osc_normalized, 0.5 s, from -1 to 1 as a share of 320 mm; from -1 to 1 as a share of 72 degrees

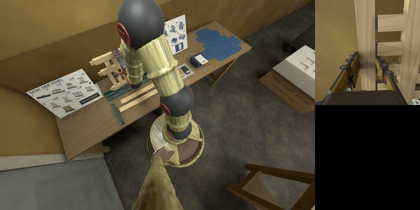R 682 -17 406, 99 -11 1, 1 0 -100, 39. Base. Camera 22 155 951, 30 -25 -92, -63 -77 0

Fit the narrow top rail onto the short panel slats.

[0.000, -0.001, -0.023, 0.000, 0.000, 0.000, 0.54, 0.000, 0.000, 0.000]
